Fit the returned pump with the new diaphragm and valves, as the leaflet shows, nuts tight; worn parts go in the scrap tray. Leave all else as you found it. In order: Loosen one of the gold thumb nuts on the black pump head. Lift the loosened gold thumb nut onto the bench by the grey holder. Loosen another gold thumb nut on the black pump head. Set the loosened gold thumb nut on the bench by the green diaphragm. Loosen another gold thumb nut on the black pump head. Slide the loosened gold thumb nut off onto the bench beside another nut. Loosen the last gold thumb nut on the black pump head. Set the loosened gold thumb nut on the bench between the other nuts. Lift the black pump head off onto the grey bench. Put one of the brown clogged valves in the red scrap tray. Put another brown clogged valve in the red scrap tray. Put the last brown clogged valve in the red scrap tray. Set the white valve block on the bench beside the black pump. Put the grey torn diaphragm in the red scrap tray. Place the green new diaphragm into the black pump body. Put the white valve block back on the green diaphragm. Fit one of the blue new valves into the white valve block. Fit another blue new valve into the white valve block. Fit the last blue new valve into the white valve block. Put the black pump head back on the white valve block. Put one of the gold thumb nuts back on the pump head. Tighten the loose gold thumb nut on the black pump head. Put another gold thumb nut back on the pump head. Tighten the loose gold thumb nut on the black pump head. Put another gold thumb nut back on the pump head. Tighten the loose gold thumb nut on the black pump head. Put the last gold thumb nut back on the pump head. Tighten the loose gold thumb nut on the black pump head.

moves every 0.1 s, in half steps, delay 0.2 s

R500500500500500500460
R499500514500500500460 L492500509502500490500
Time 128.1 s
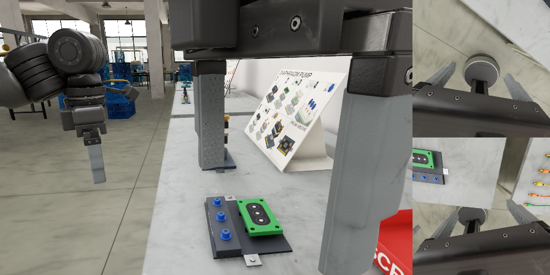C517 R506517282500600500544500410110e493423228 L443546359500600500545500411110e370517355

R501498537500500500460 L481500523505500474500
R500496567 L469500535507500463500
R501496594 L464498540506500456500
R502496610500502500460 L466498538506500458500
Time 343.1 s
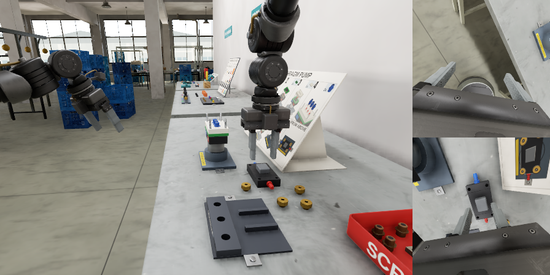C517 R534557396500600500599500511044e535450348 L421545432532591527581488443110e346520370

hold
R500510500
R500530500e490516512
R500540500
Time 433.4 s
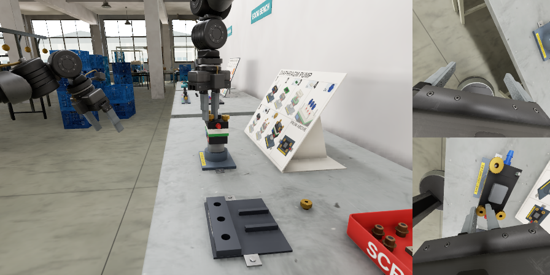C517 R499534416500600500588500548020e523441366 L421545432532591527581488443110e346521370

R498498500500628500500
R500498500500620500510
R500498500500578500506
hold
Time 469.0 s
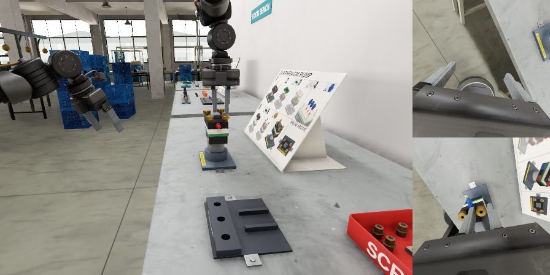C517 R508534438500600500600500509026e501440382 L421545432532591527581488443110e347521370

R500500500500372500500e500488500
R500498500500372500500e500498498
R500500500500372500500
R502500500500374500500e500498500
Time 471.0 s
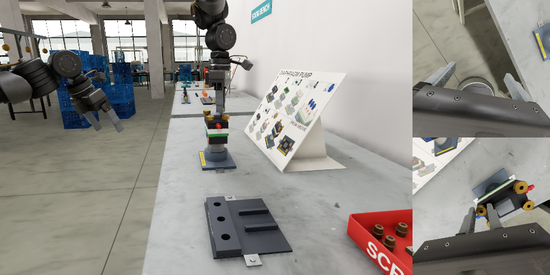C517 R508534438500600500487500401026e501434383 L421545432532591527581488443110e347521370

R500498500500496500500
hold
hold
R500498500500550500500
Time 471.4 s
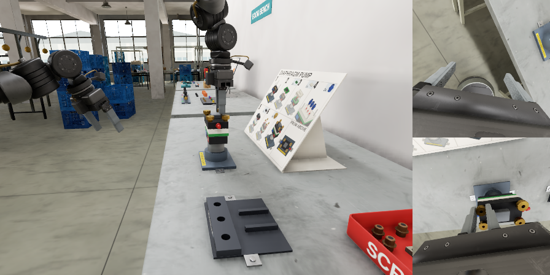C517 R508534438500600500521500402020e500432384 L421545432532591527581488443110e347521370

R500498500500600500500
R500498500500624500500
R500498500500626500500
R500498500500626500500
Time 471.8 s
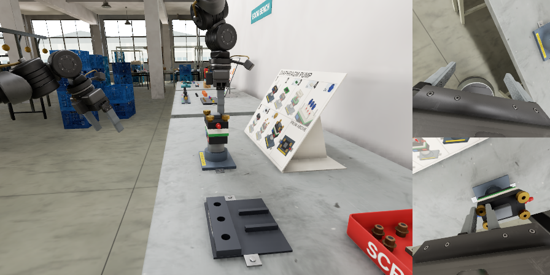C517 R508534438500600500488500401020e501434383 L421545432532591527581488443110e347521370

R500498500500628500500
R500498500500628500500
R500498500500626500500
R500498500500624500500
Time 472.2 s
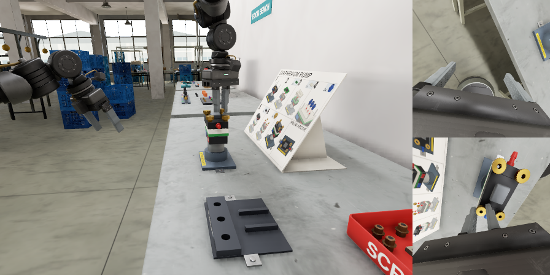C517 R508534438500600500415500447020e501439382 L421545432532591527581488443110e347521370

R500498500500626500500
R500498500500628500500e496510501
R498498500500628500500e498504502
R498498500500626500500e500500502
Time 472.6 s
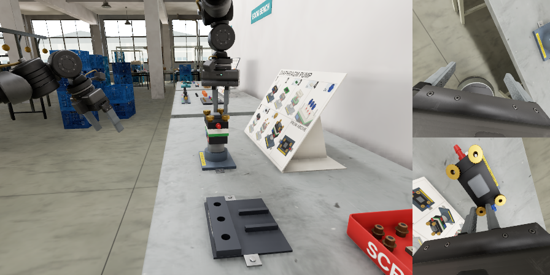C517 R508534438500600500406500533020e500444382 L421545432532591527581488443110e347521370

R498498500500626500500e500500502
R498500500500626500500e500500502
R498500500500628500500e500498502
R498500500500628500500
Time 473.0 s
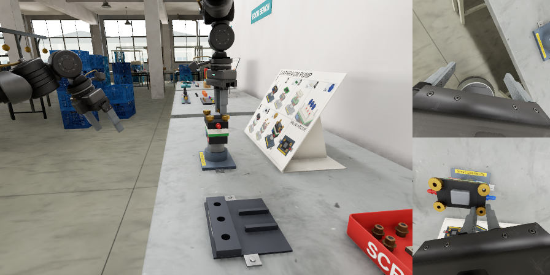C517 R508534438500600500467500594020e500444382 L421545432532591527581488443110e346521370

R498500500500626500500e498502502
R498500500500626500500e498498502
R500500500500626500500e498496502
R500500500500626500500
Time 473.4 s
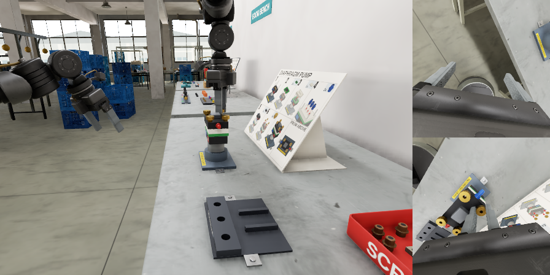C517 R508534438501600500553500585020e500445382 L421545432532591527581488443110e346521370

R500500502500626500500e496500501
R500500502500628500500
R500500502500626500500e498496500
R500500502500626500500
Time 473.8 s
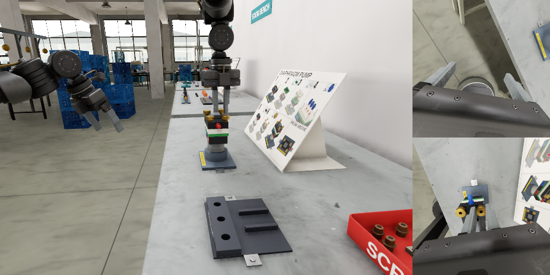C517 R508534438500600500599500512020e499445382 L421545432532591527581488443110e347521370

R500500502500618500510
R500500500500578500506
hold
R500500500
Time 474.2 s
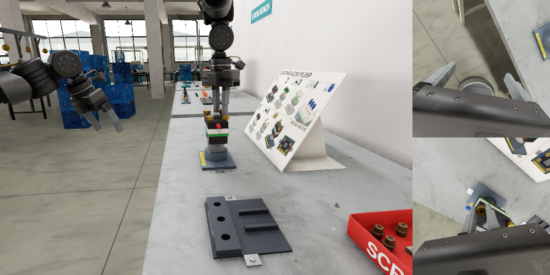C517 R508535438500600499573500431020e498446383 L421545432532591528581488443110e347521370

R500498500500492500500
R500498500502450500500e513488496
R500500500502404500500
R500500498500378500500
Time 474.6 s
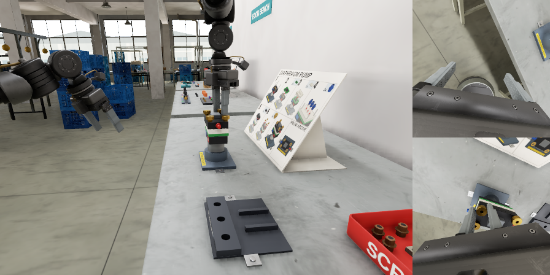C517 R508534439500600499564500423026e497446383 L421545432532591527581488443110e347521370

R500500498500372500500e510478502
R500498500500374500500
R500500500500374500500
R500500500500374500500
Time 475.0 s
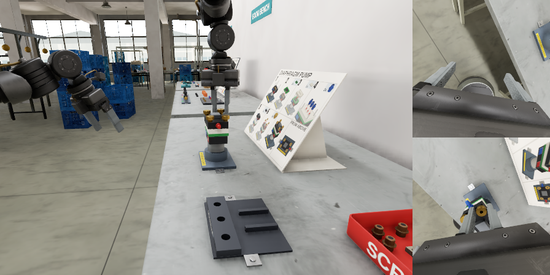C517 R508534439500600500599500488026e500442382 L421545432532591527581488443110e346521370

R500500500500374500500
R500500500500374500500e502486500
R500500500500374500500e502494498
R500498500500372500500e502498498
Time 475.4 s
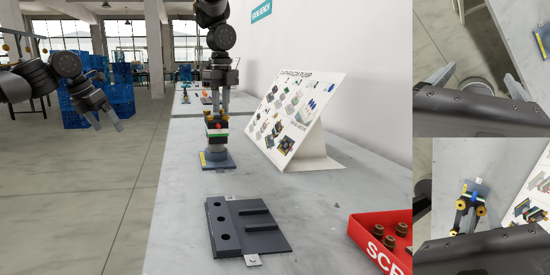C517 R508534438500600500571500570026e501438383 L421545432532591527581488443110e346521370

R500498500500374500500e500500498
R500500500502374500500e504502499
R500502500502372500500e504500499
R500500500500372500500e498500500
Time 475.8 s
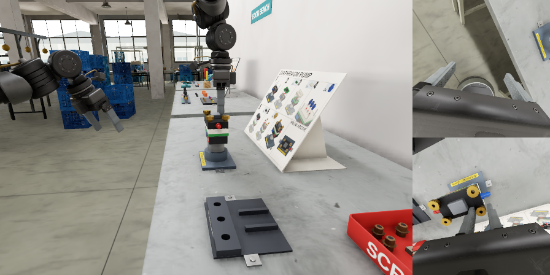C517 R508534439500600500490500599026e501437383 L421545432532591527581488443110e347521370

R498500500500374500500e498502502
R500500500500372500500e498498500
R500500500500372500500e500498502
R500498500500372500500e498500500
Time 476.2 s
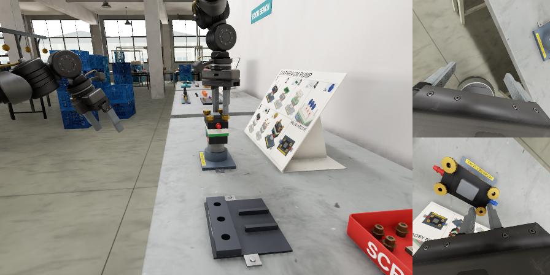C517 R508534438500600500416500554026e501437383 L421545432532591527581488443110e347521370

R500500500500374500500e500502500
R502500498500374500500e500498498
R500500498500374500500e500500498
R500498500502374500500e502498498
